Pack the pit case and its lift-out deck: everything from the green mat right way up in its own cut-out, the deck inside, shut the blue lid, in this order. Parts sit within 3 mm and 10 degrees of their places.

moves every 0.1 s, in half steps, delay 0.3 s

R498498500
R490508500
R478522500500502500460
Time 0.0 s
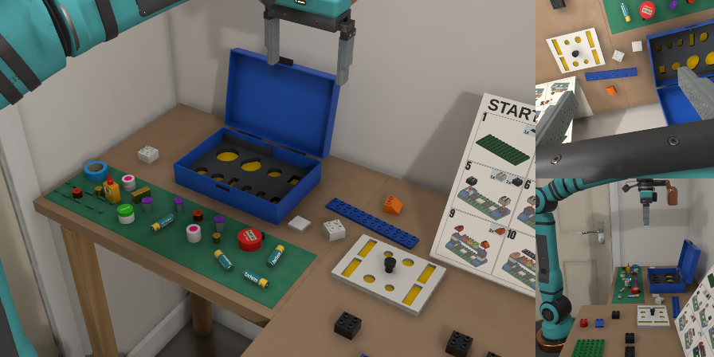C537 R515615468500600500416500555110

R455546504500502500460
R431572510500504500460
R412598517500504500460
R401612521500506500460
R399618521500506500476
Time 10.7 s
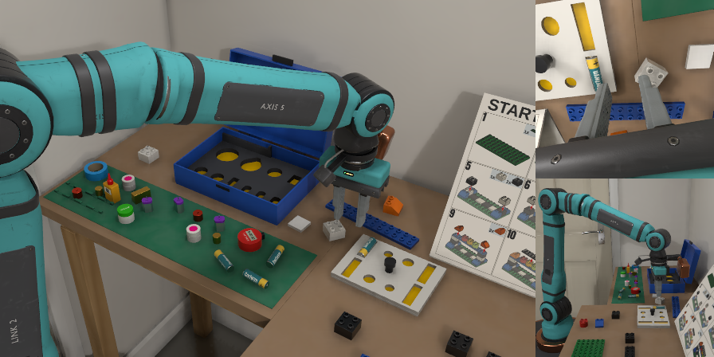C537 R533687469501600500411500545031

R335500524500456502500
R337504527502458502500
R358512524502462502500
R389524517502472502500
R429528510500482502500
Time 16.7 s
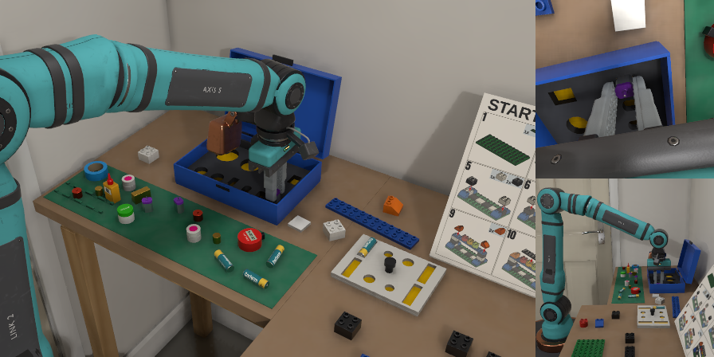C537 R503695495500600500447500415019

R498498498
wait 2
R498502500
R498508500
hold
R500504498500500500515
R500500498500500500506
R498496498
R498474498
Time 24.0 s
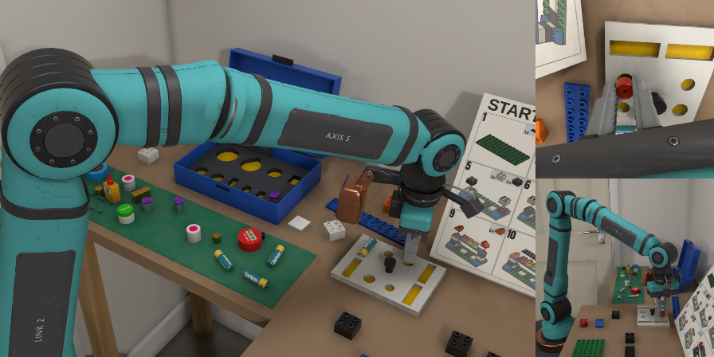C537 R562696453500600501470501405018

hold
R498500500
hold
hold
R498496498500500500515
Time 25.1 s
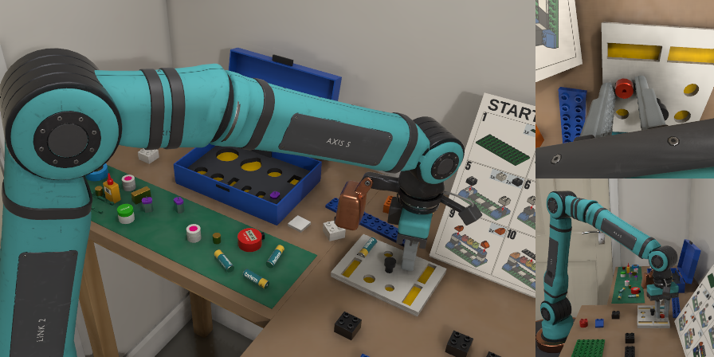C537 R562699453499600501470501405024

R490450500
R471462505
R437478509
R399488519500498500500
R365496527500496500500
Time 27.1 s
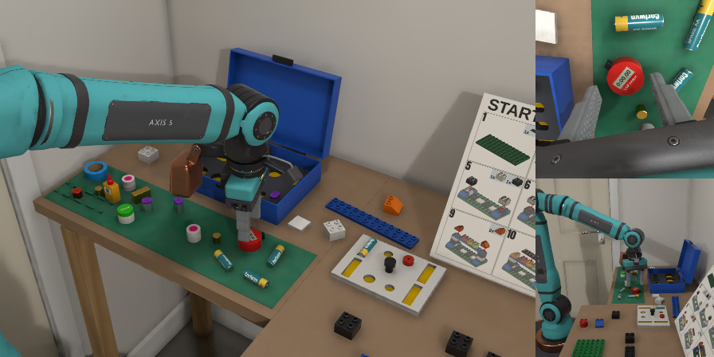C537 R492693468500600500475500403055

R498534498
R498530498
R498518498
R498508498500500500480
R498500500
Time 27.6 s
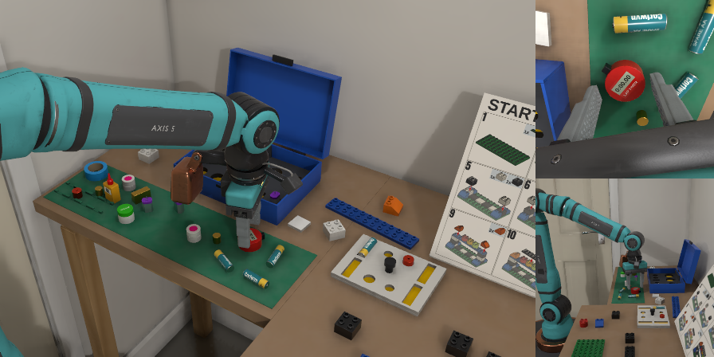C537 R491697468500600501475500403055

hold
hold
R500494500
R500476500
R501450506500498500490
R500422535500490500500
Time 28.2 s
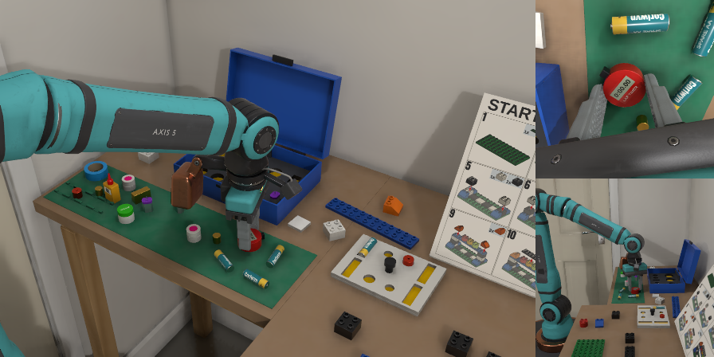C537 R491699468499600500475500403042

R500408569500480500500
R499426611500468500500
R496454641500460500500
R494482661500454500500
R493496669500452500500
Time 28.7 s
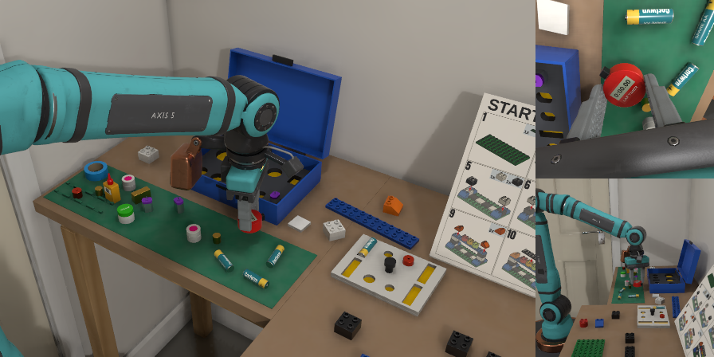C537 R492688473500600500480500402042

R493514669502452500500
R492534661502454500500
R494548631502464500500
R496552595502474500500
R497536552502484500500
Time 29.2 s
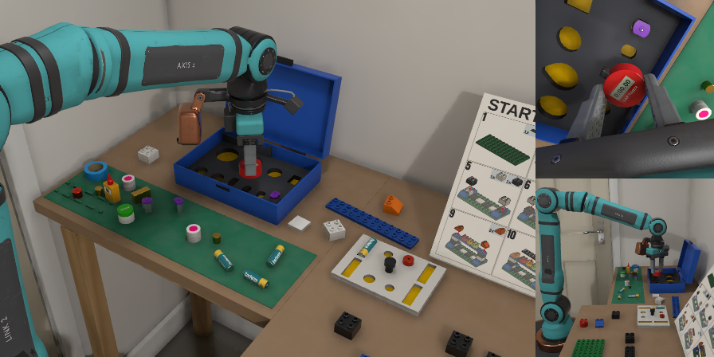C537 R491683505500600499512499401042

R498518522
hold
hold
hold
hold
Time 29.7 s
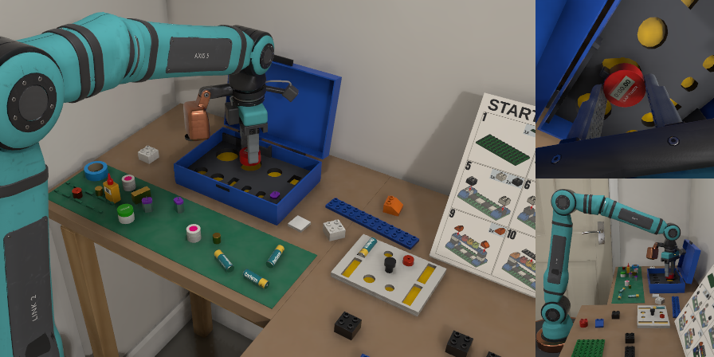C537 R490692525500600500530500405042

hold
R500498498
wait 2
R500504498
R502510498
R502512498
R500510498
R498508498
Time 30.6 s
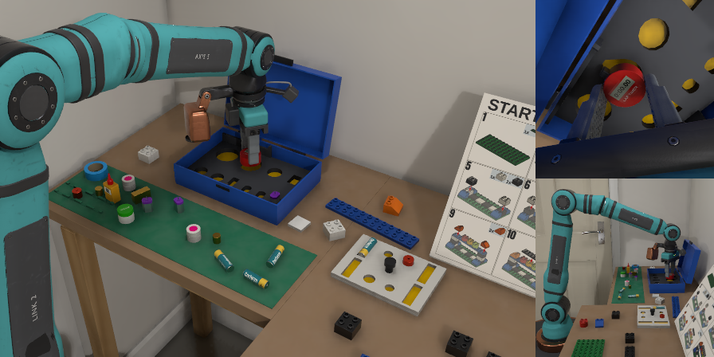C537 R490693525499600500530500405042

R498508498
hold
hold
hold
hold
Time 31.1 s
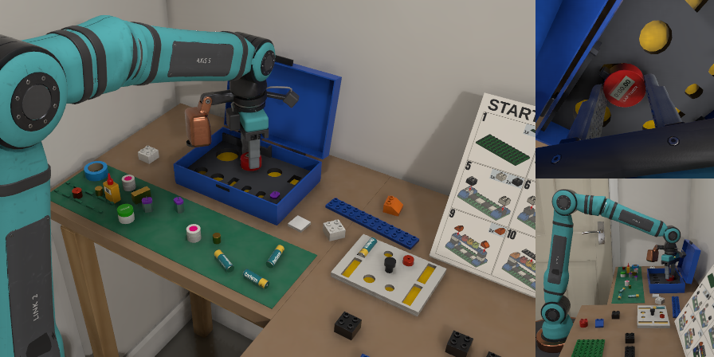C537 R490695525500600500530500405042

R500504498
R500510498
R500512498
R500508498500502500514
R500502498500502500506
hold
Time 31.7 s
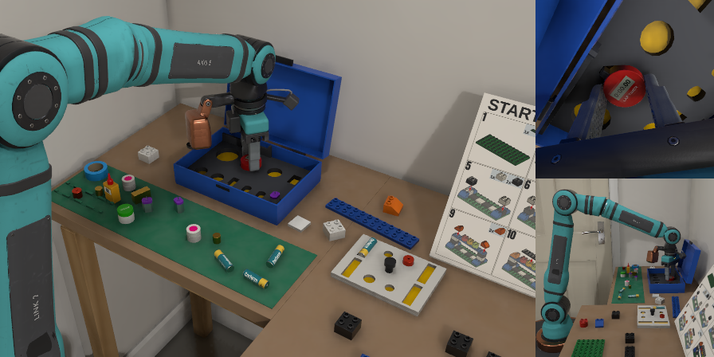C537 R490697525499600500530500405042

hold
R498494500
R496478497
R490460496
R467446490
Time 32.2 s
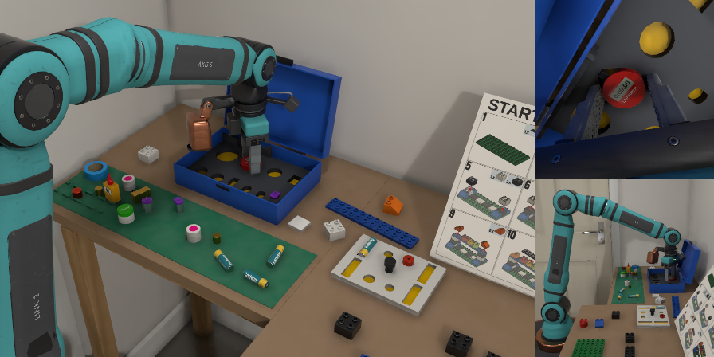C537 R491698525499600500530500404048

R436444483500502500500
R401458475500504500500
R374476468500506500488
R360492466500506500500
R354498465500506500500
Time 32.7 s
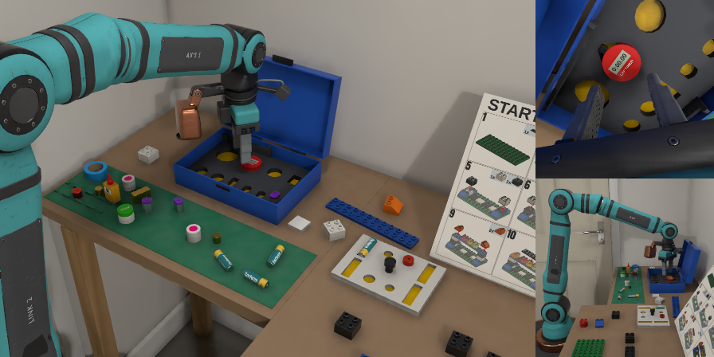C537 R484689523499600500529500404048

R354498467500506500500
R352500466500506500500
R354502467502506502500
R359508468
R387516472500504502500
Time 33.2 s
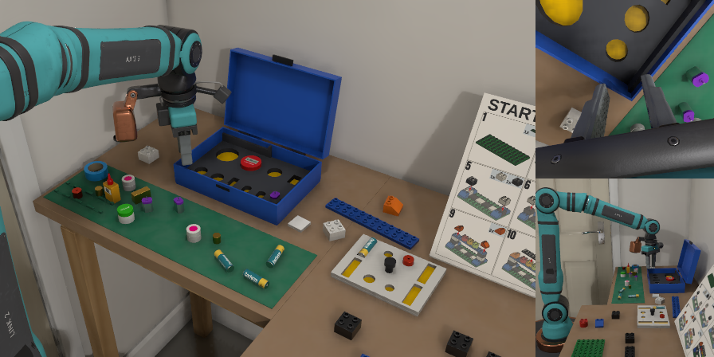C537 R455688516501600500525500403036

R418526480
R455522488500502502500
hold
hold
hold
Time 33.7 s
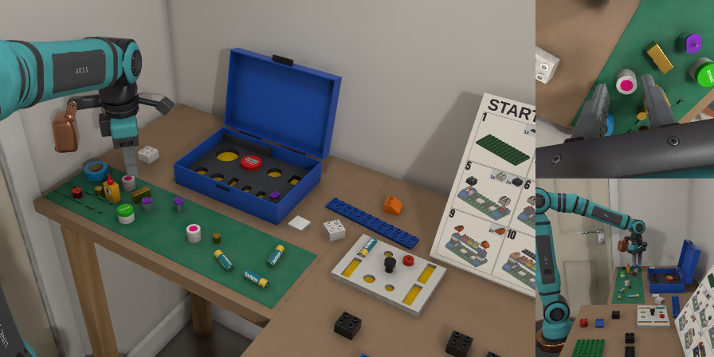C537 R430691511501600500522500402036

hold
R498514498
R498530498
R498538498
R498534500
R498520498
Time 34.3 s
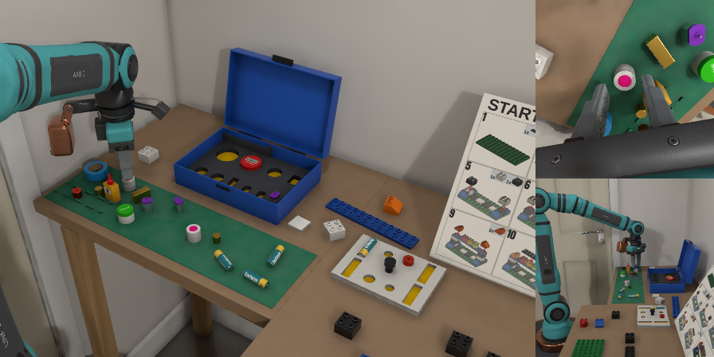C537 R429693510500600500521500402036

R498508498500500500481
hold
hold
hold
R502494498
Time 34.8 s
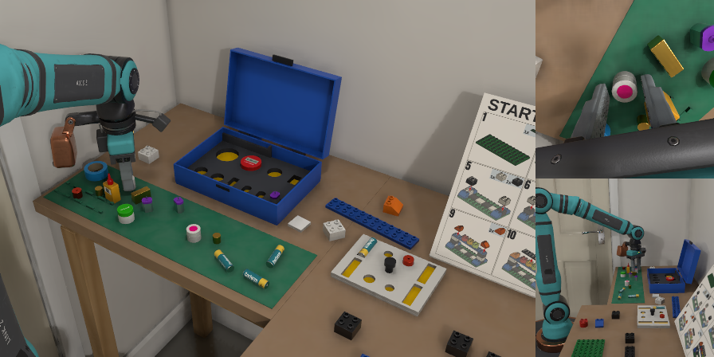C537 R428699510500600500521500402033

R516480503500502500500
R537458506500508500490
R572428517500516500500
R605410524500522500500
R631418531500526500500
R641448532500528498500
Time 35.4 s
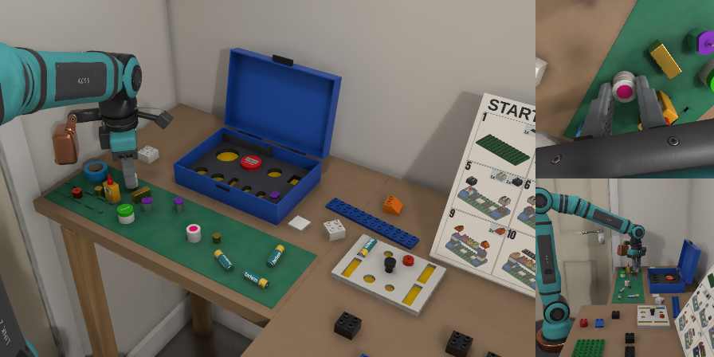C537 R431696511500600500520500402025

R629494528500526498500
R606530522500522498500
R567548512500514498500
R534548504
R510532500
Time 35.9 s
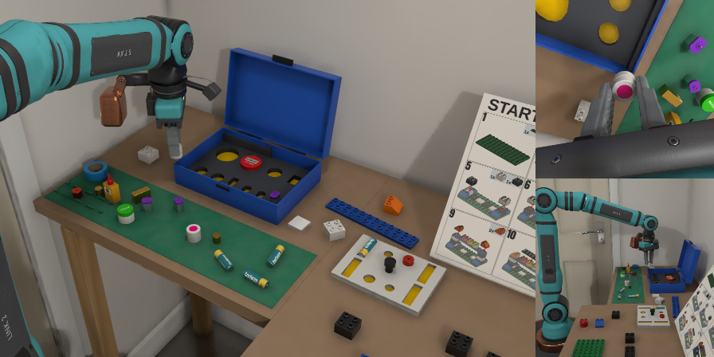C537 R456683517499600500502500400025

hold
hold
hold
R502504498
R504510501500502500500
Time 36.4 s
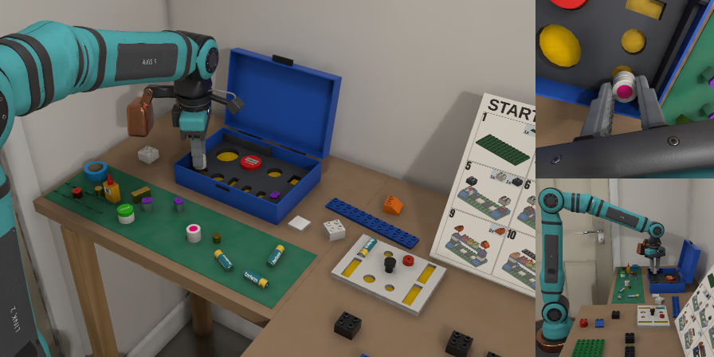C537 R464692519499600500496500400025

R502514500
R500514500
R498512498
R500512498
hold
hold
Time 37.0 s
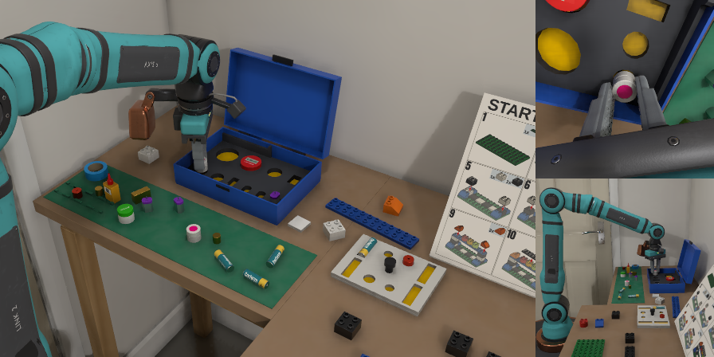C537 R465694519499600500495500400025

hold
R500510500
R500514500
R500516500
R500506500500500500515
R500500498500500498506
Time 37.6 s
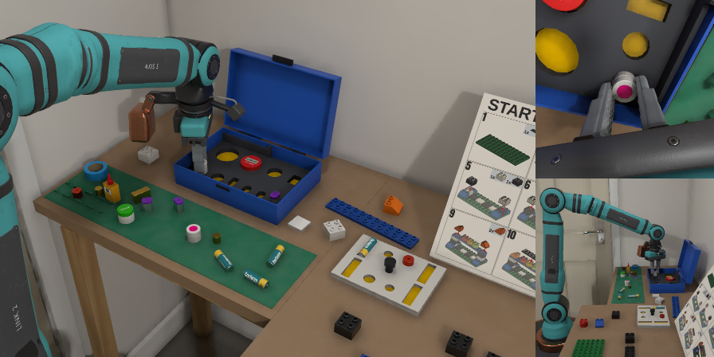C537 R465696519499600500495500400025

hold
hold
R500494498
R498476498
R496454497500498500500
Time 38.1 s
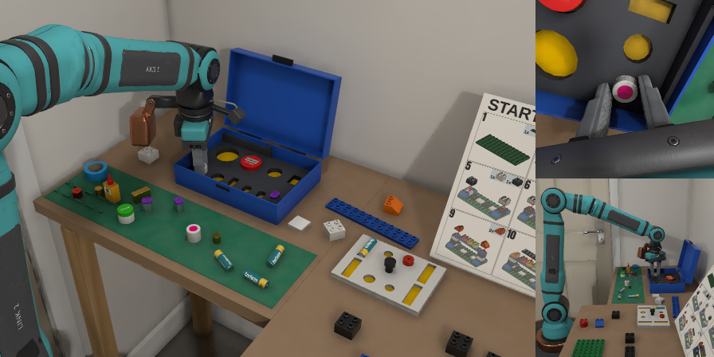C537 R465697519500600500495500400031

R489424494502494500500
R473408489500484500500
R438422481500462500500
R401452473500440500500
R370482465500420500500
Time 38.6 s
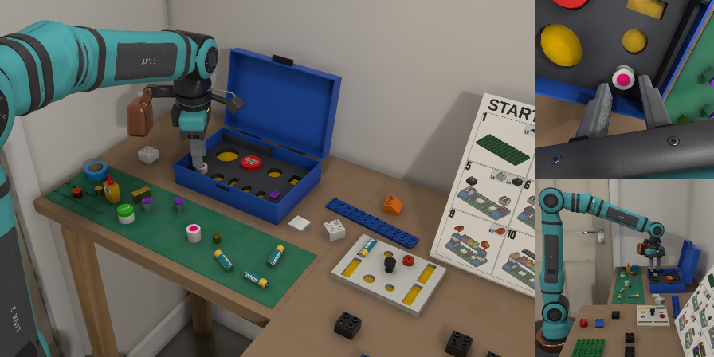C537 R464689519500600500497500400031

R353494460500410502500
R345498457500406502500
R343500455500406502500
R344502453500404502500
R348508453500406502500
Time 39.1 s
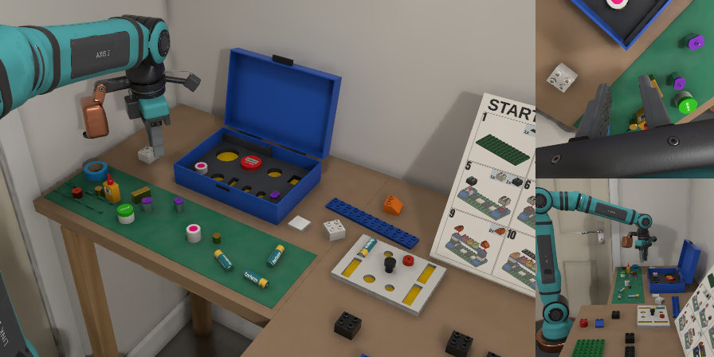C537 R441681513500600500545500411031

R367534461500418502500
R392560469500434502500
R432570482500458502500
R465560490
R489536496
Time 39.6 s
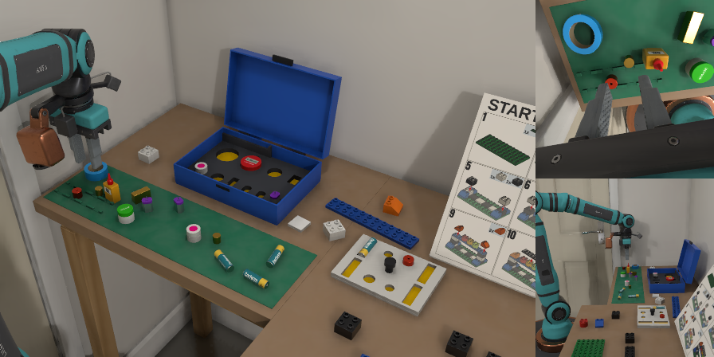C537 R410685504500600500590500457031

hold
hold
hold
hold
R500514498500498500500
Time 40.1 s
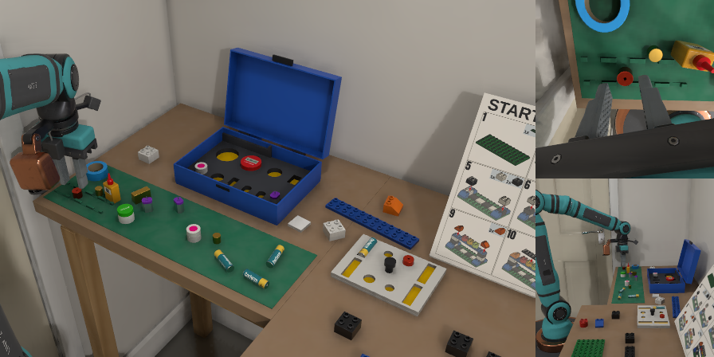C537 R403694503499600500595500470031

R502526500
R502534500
R502528500
R502516498
R502506498500500500479
hold
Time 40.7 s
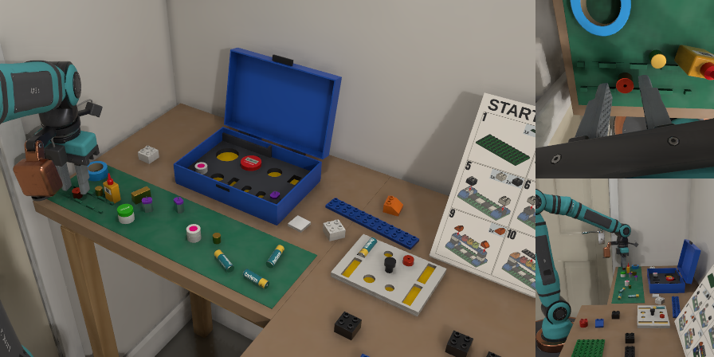C537 R404699503499600500596500470031

hold
hold
R499494496
R494478489500506500500
R494458477500512500500
R516446456502520500500
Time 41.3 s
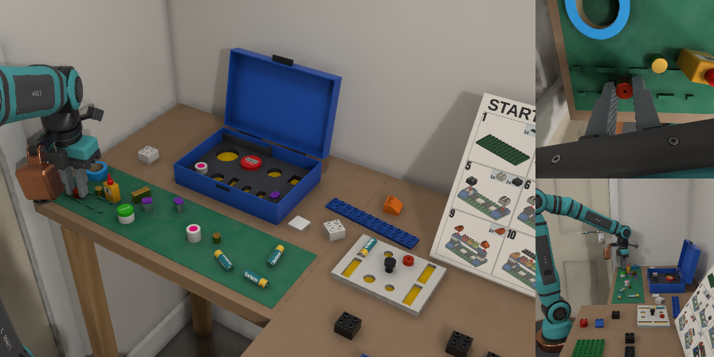C537 R404700503499600499596500471018

R549448437500528500500
R592464425500534500500
R625482422500536500500
R645494426500536498500
R654498431498538498500
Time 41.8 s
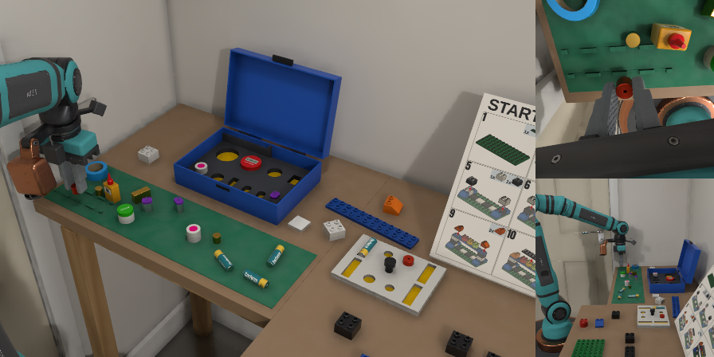C537 R408692496499600500591501459018

R657500436498538498500
R659500438498538498500
R661498438499538496500
R663496439499538496500
R662498441499538496500
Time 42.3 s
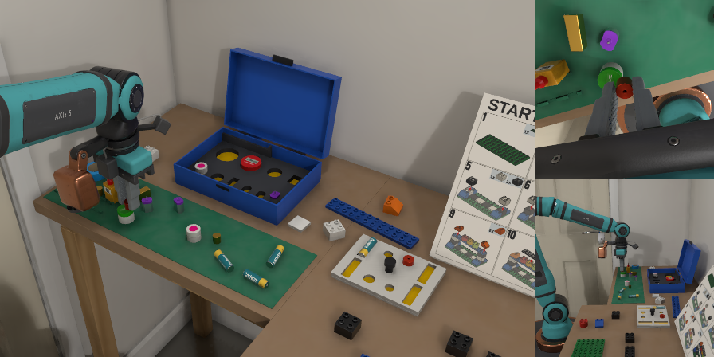C537 R438691481498600500577502436018

R664500443498538498500
R664500445498538498500
R666498445498540498500
R666498443498540498500
R666496443498538498500
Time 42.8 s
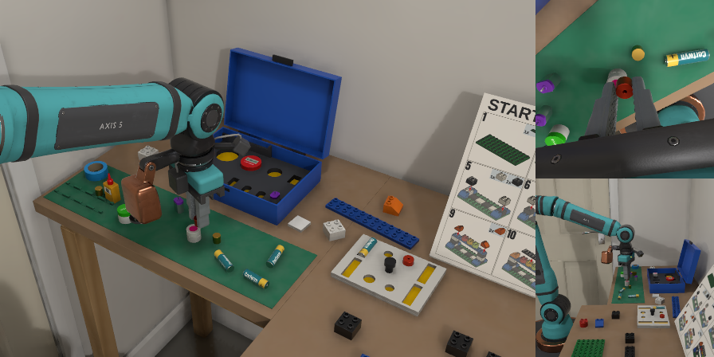C537 R472691469498600501556502417018

R666496441498538498500
R665496439498538498500
R663498439498538498500
R659500440498538498500
R643502446498538498500
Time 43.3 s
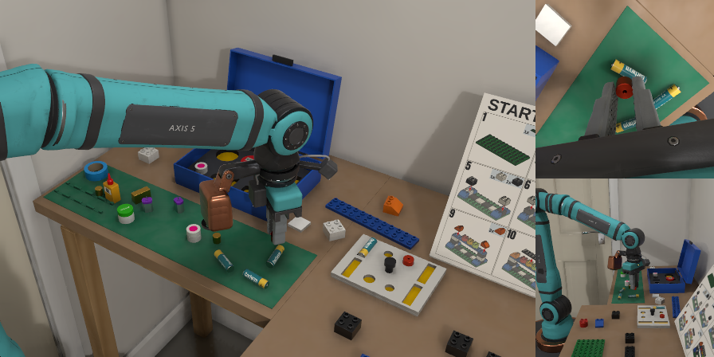C537 R507690458498600501531502405018

R624506450498536498500
R592516461498530498500
R562528470498522498500
R533524483498514498500
hold
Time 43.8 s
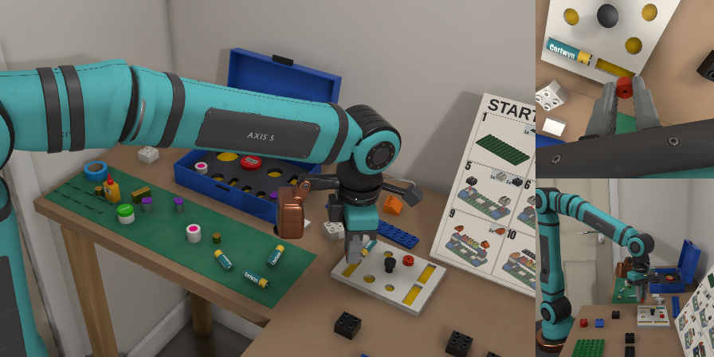C537 R537691446499600501504501400018

R502502498
hold
hold
hold
R498498500
R498498502
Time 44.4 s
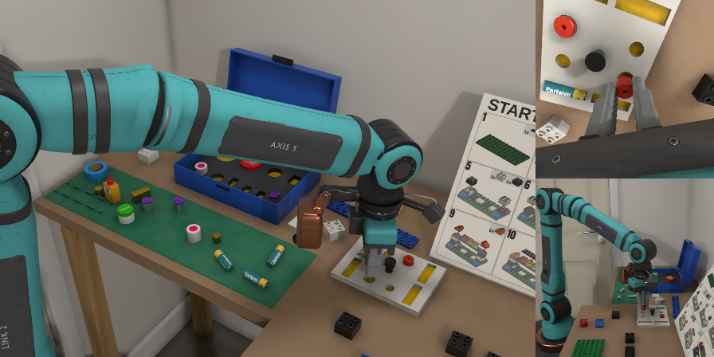C537 R544695444500600500496500400018

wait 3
R496504499
R494510497
R494514497
R496512497
R498514500
R500514500
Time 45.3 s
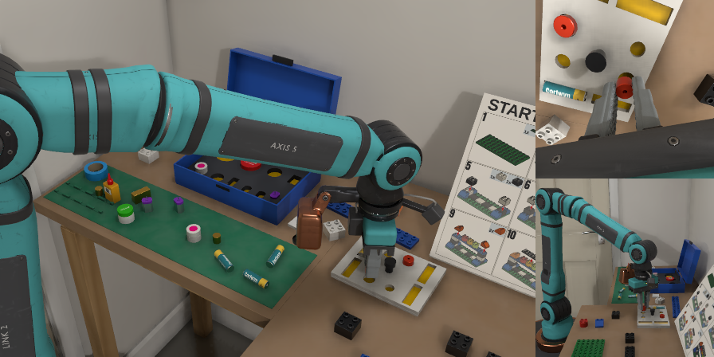C537 R544696444500600500496500400018

R498512500
hold
hold
hold
R498498500500500500514
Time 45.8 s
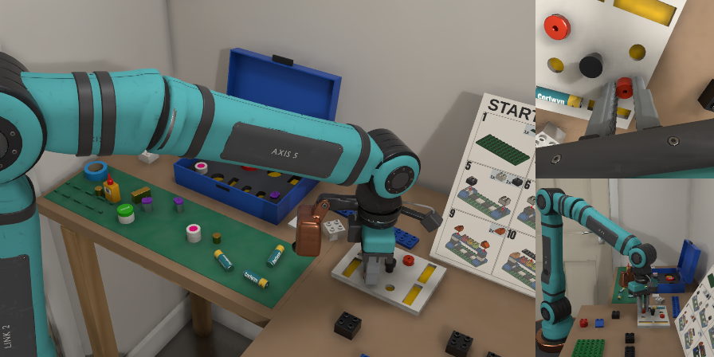C537 R543699444500600500496500400018

R498498500500500500506
hold
hold
R498494500
R494476499
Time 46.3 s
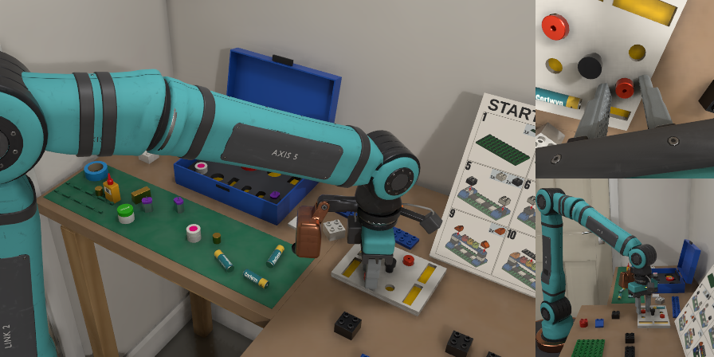C537 R543700444500600500496500400031

R486460502500500500513
R455454513
R422460527
R387474541
R366486550
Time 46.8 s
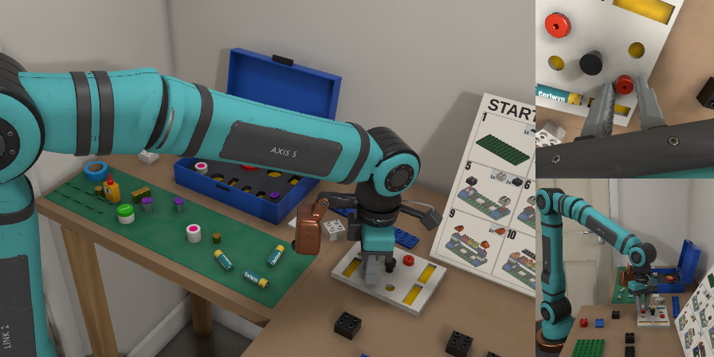C537 R543697444499600500496500400030

R353494552
R349496553
R346498555
R346498555
R346500555
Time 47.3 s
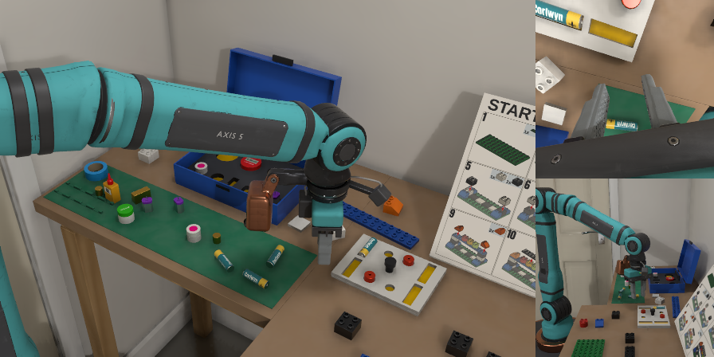C537 R521692452500600500496500400037

R348498555
R351498553
R358498548
R384498539
R416498528
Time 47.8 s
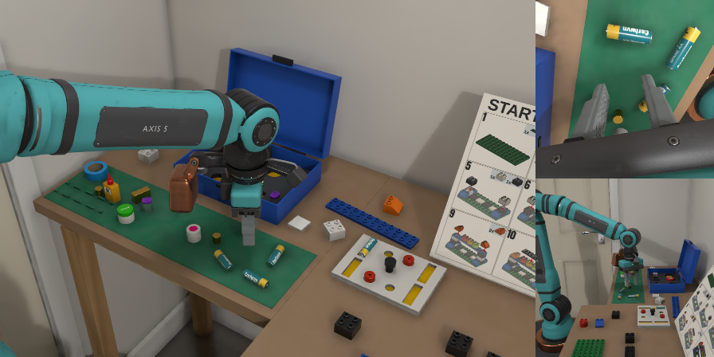C537 R489692463500600500495500400037

R453498516
hold
hold
hold
R498498498
